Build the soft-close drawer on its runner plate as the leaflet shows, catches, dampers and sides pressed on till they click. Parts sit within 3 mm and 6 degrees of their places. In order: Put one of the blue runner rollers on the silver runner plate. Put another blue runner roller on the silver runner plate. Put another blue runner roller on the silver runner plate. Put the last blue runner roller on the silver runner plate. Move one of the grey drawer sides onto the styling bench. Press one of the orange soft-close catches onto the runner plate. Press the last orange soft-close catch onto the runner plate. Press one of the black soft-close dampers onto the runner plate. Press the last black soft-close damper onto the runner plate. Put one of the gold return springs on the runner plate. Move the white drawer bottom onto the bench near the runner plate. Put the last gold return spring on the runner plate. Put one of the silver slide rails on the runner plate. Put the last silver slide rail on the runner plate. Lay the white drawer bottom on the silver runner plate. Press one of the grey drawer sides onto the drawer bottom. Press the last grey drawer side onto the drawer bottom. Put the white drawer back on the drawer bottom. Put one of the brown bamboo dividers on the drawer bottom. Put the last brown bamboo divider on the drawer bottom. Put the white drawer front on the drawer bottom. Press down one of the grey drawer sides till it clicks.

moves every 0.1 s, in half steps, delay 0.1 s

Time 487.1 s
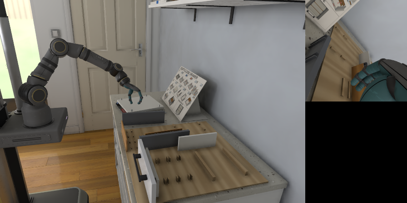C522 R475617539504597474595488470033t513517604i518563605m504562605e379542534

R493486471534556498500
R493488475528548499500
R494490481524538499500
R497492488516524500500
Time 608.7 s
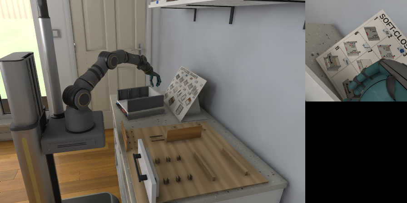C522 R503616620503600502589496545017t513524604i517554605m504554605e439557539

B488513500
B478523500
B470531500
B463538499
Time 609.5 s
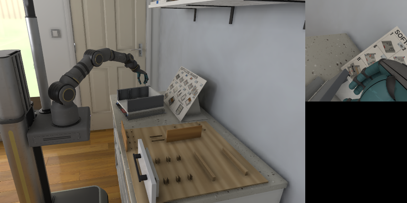C522 R478616636503600502589496545017t513524604i517554605m504554605e413557555

B458544500
B463539499
B470531499
R504500498500500502500 B478523500
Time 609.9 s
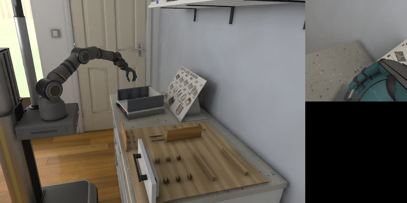C522 R456616650503600502589496544017t513524604i517554605m504554605e392557568

B487514500
R504500498
hold
hold
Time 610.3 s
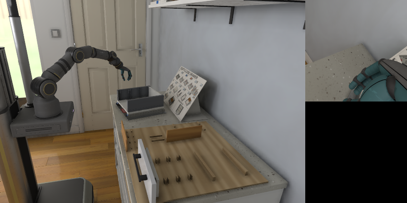C522 R448616655503600502590497544017t513524604i517554605m504554605e384557573

hold
hold
hold
R503498470
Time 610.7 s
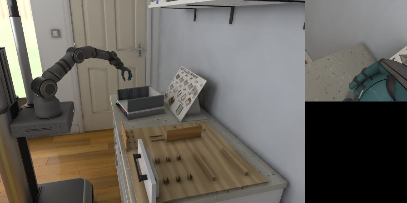C522 R449616654502600502590497544017t513524604i517554605m504554605e385557573

R507498437500502500500
R511498396
R513498368500504500500
R515498345500504502500
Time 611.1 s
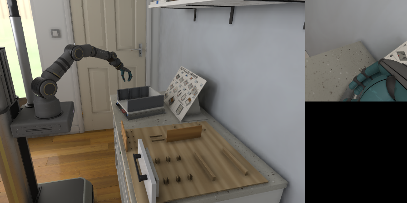C522 R450616647503600502590497544017t513524604i517554605m504554605e384551569

R516498333498506502500
R515498329498506502500
R515500327498508502500
R515500327498508502500
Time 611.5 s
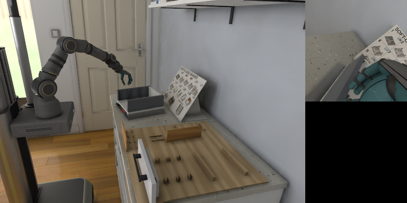C522 R452616623502600502591497542017t513524604i517554605m504554605e380539555

R517500325498508502500
R519500327498508502500
R521500327498508502500
R525500328498508502500
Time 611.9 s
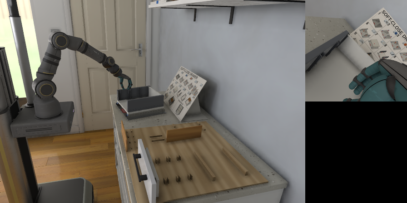C522 R454616597502600502592498538017t513524604i517554605m504554605e375533542

R529498330498508502500
R533498329498508502500
R533498329498508500500
R529500328498508500500
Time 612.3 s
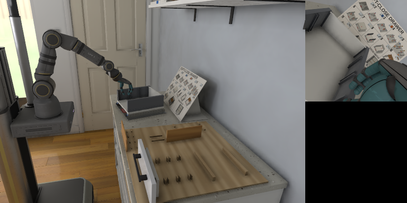C522 R458616571501600502594499534017t513524604i517554605m504554605e372530533

R525500328498508500500
R519500327498508500500
R513500326498506500500
R507500326498506500500
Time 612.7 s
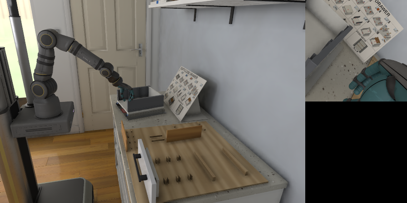C522 R462616545501600501596499530017t513524604i517554605m504554605e371530527

R501502327498506500500
R499508329
R500520337500504500500
R502542357500504500500
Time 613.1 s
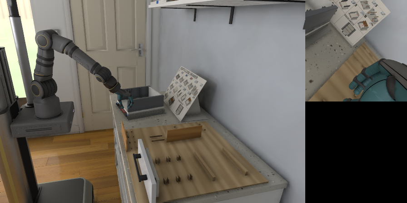C522 R463616518500600500596500527017t513524604i517554605m504554605e372530521

R505560387500504500500
R504570425
R503570457
R502550482
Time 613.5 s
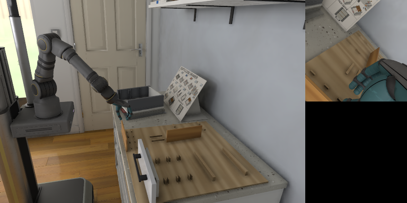C522 R463624499500600501597500525017t513524604i517554605m504554605e378534512

R501530494
hold
R500504500
hold
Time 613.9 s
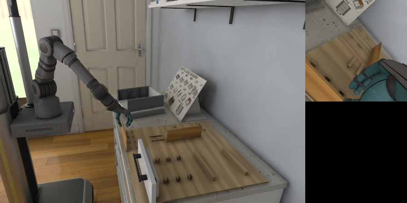C522 R464630496500600500597500525017t513524604i517554605m504554605e381536509

hold
hold
hold
R500500502
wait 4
R500516502
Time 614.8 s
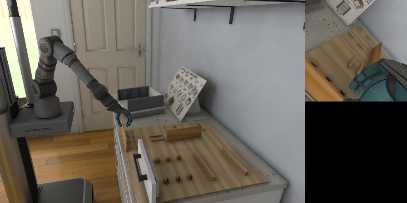C522 R463631496500600500597500525017t513524604i517554605m504554605e381536509

R500532502498500502500
R498544502
R500546502
R500542500
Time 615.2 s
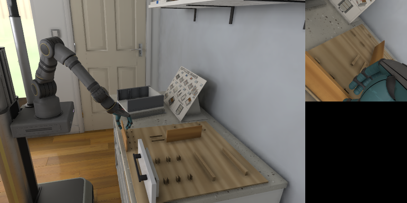C522 R463635497499600500597501525017t513524604i517554605m504554605e382537508

R500536500
R500524500
hold
hold
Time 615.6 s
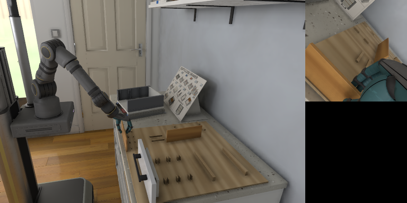C522 R463640497499600500597501525017t513524604i517554605m504554605e384540504

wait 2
Rt500505500i500496500m500495500
hold
Ri500495500m500495500
Rt500504500i500495500m500495500
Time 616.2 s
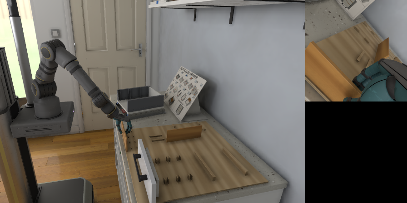C522 R463641497499600500597501525012t513527604i517552605m504551605e385540504

Rt500504500i500495500m500495500
Rt500504500i500495500m500495500
Rt500501500i500495500m500499500
Rt500502499i500498499m500499499
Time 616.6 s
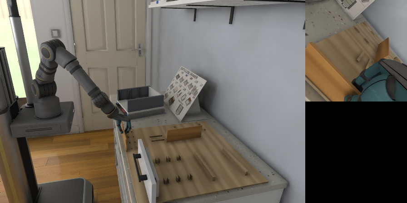C522 R463641497499600500597501525004t513530605i517547606m504547606e385540504

Rt501508497i500496498m500497498
Rt501514495i500494497m500495498
Rt502517494i500491496m500495498
Rt501515494
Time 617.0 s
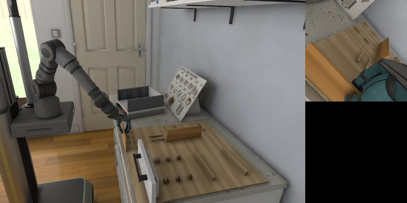C522 R463641497499600500597501525002t513531604i518546605m504546605e385540504

R500490500m500495497
R500476500t501514495
R500458500
R500442500
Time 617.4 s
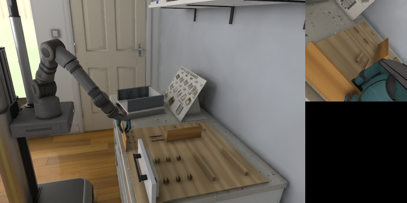C522 R463640497499600500597501524001t513532604i519545605m503546605e384539505

R502442500
R500458500
hold
hold
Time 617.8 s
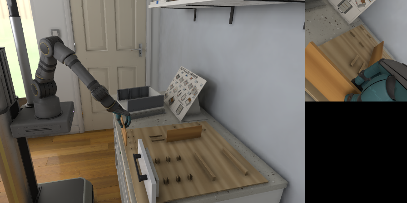C522 R463632497500600499597501525001t513532604i519545605m503546605e381536509

hold
hold
R502472500
R502442502
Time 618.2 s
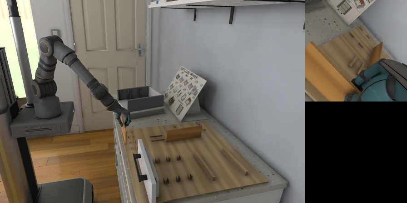C522 R463631497499600500597501524001t513532604i519545605m503546605e381536509

R504408514
R505388530
R510386557500498500500
R518398585500496500500
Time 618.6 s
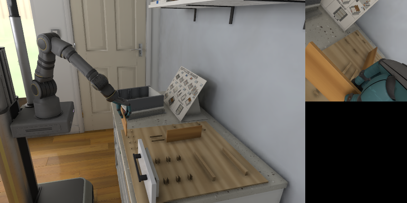C522 R464617499500600500597500525001t513532604i519545605m503546605e377533514

R523426612500494500500
R527452630500494500500
R528474640500494500500
R528486646502492498500
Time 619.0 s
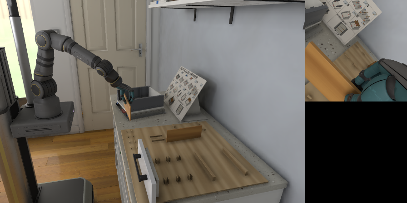C522 R467606516500600499596501527001t513532604i519545605m503546605e372530521

R528494646502492498500
R529498648502492498500
R529500648500492498500
R529500648500492498500
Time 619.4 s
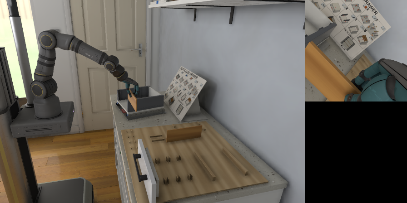C522 R472605538500600500595500531001t513532604i519545605m503546605e374530525

R529498648500492498500
R529498648502492498500
R529500648502492498500
R529500648502492498500
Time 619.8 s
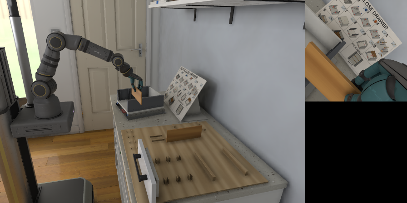C522 R476605561501600499594499535001t513532604i519545605m503546605e379532530

R527500648500492498500
R527500648500492498500
R527500648500492498500t502515495i498490496
R528502646
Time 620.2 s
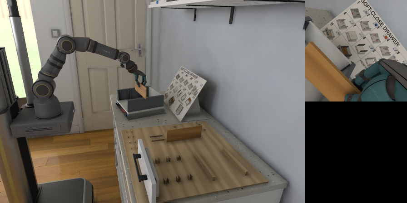C522 R480605584501600499592499539001t513532604i518545605m503546605e387537538

R525504636502496498500
R524508622502496498500
R519516596
R514522573
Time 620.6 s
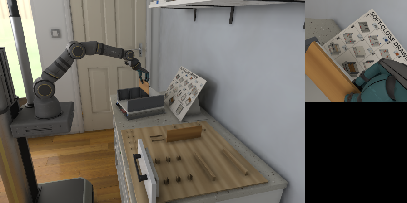C522 R485606605502600499591499542001t513532604i517546605m503546605e395546549

R507520544
hold
hold
R502500500
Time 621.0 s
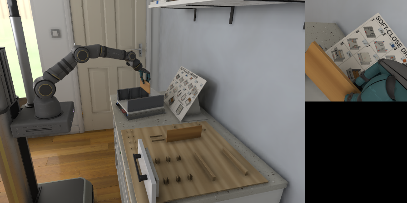C522 R486609612502600500591498542001t513532604i517546605m503546605e398552554

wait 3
R500498498
hold
R500502498500496502500
R500506498501490506500
R500508498503486506500
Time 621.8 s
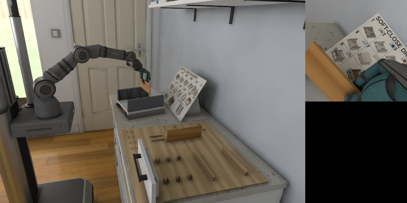C522 R486609612502600500591498542001t513532604i517546605m503546605e398552555

hold
hold
R500500500500498502500
Rt501514494m500495498
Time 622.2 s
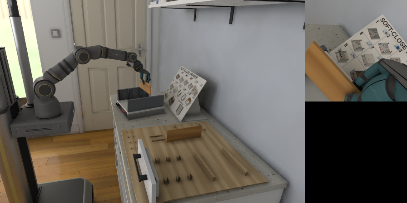C522 R486610612500600501588500547001t513532604i517546605m503546605e400553553

hold
hold
hold
hold
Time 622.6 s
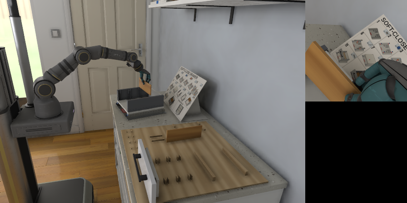C522 R486610612499600501588500548001t513532604i517546605m503546605e400554553

hold
R500498496
hold
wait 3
R498494500495500494500
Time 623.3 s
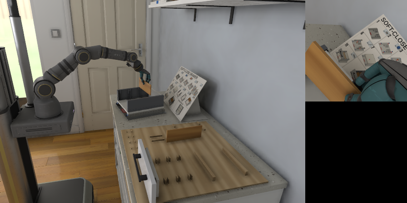C522 R486610612499600501588500548001t513532604i517546605m503546605e400554553

R498492500491498489500
R498490502
R498494500493498493500
R500500500
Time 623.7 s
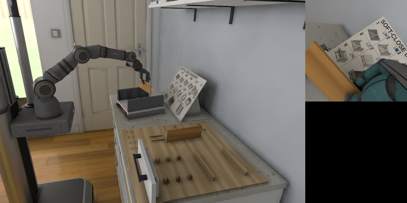C522 R486609612503600497588498548001t513532604i517546605m503546605e399553554

R500508498
R500512498t500514495m501495498
R500512498500502500500
R500510498
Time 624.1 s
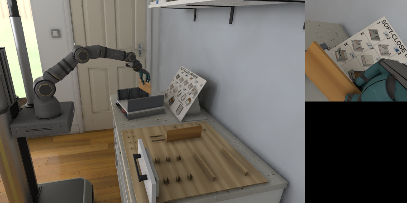C522 R486610612504600496587498549001t512532604i517546605m503546605e398553554

R500508498500500500500
R498506500
R498506504
R498506504502498502500
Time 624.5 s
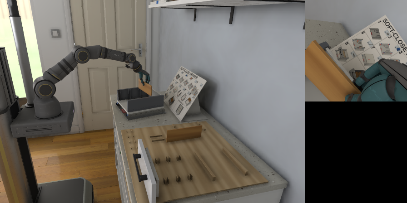C522 R485612612504600496588498548001t512532604i517545605m504546606e398553555

R502506502504498504500
R500506500506500503500
R500498498498500498500
hold
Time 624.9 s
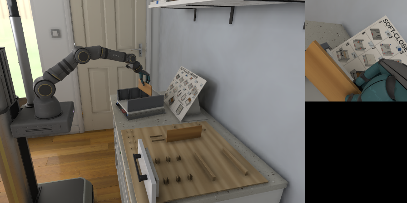C522 R486612613503600498587498549001t512532604i517545605m504546606e399553554

R500498500496500498500
hold
hold
hold
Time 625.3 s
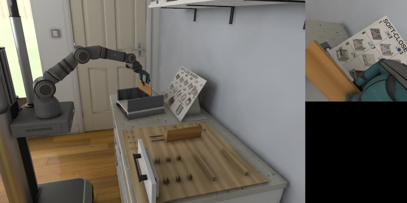C522 R486612613504600496587498549001t512532604i517545605m504546606e398553555

R498486496
R497474494
R497472494
hold
hold
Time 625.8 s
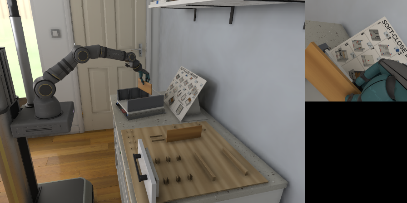C522 R485610612504600496587498549001t512532604i517545605m504546606e398552554

hold
hold
R504504498504508502500t502514495
R506510499508514501500
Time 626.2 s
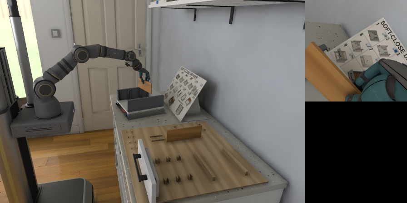C522 R485609612504600496587498549001t512532604i517545605m504546606e398552554

R506510499508514501500
hold
hold
hold
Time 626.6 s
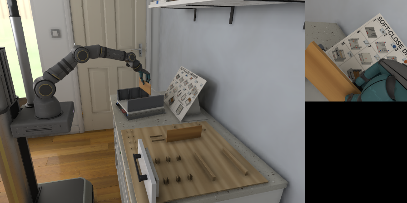C522 R486610612503600499590497543001t512532604i517545605m504546606e398552555

hold
hold
R500494500494498499500
R498490500487498495500
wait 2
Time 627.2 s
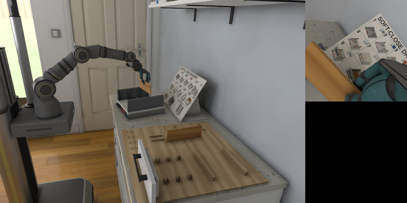C522 R486610612505600496590498543001t512532604i517545605m504546606e398553556

R500500498
R500506498
R500512500
R502512500
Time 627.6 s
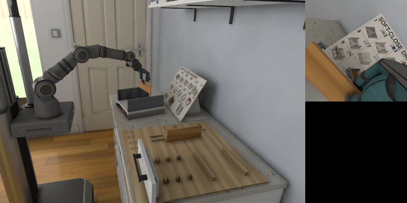C522 R486610613505600494590498543001t512532604i517545605m504546606e397553557

R500512500
R500508498500498500500
R498506500
R498506502
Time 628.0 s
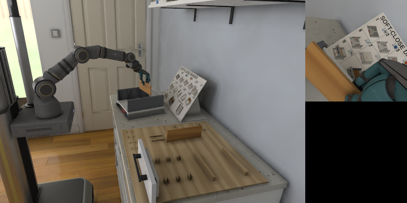C522 R486612613506600494590498544001t512532604i517545605m504546606e397553557

R498506502502500500500
R500508502504498502500
R502506498506500503500
R499504494506502503500
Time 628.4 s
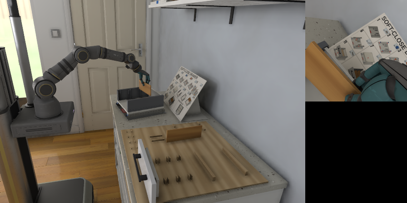C522 R485613613505600495590497544001t512532604i517545605m504546606e397553557

R499504494
R502502496504500502500
R504502496504500502500
R502504496504500502500
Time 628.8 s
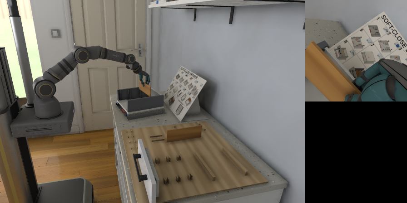C522 R486614613504600497590497544001t512532604i517545605m504546606e398553556

R500504496504502502500
R500504496504500502500
hold
hold
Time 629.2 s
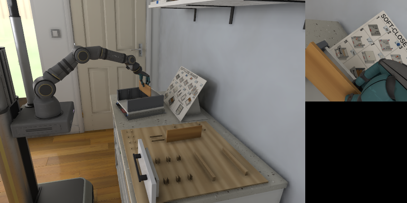C522 R486615613503600500590497543001t512532604i517545605m504546606e398553555

R502500498
hold
hold
hold
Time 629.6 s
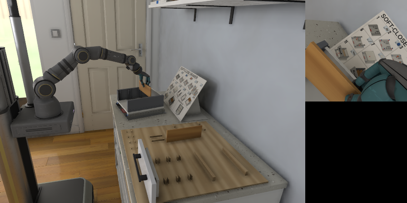C522 R486615612503600500590497544001t512532604i517545605m504546606e398553555

R502510498498500502500
R502524498
R502538498
R500544498
R500548498
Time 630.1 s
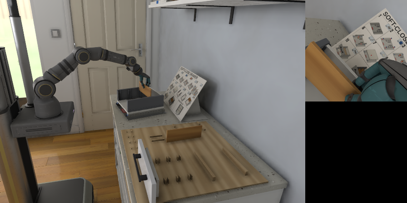C522 R486618612502600499590498544001t512532604i517545605m504546606e399554555

R500548498
R500550498
R500548498
R500542498t503514495
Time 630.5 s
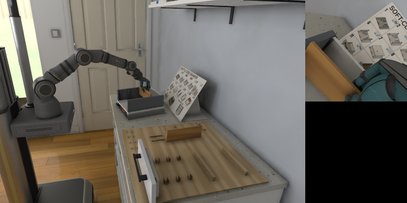C522 R486625612502600499590499544001t512532604i517545605m504546606e400556556

R500534498
R500522498
hold
hold
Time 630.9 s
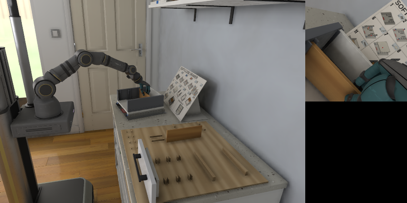C522 R486631612502600499590499544001t513532604i517545605m504546606e401558557

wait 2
Rt501507498i500495498m500497499
Rt499500500i500499500m500499500
Rt500499500i500501500m500501500
Rt500498500i500502500m500502500
Rt500498500i500502500m500503500
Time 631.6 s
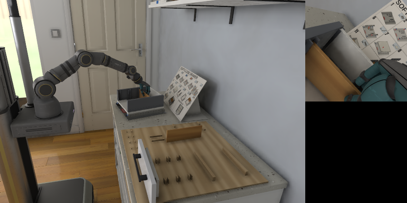C522 R486632612502600499590498544004t512530605i517547606m504547606e401559557

Rt500497500i500503500m500503500
R500500500t500496500i500505500m500505500
Rt500497500
Ri501503500
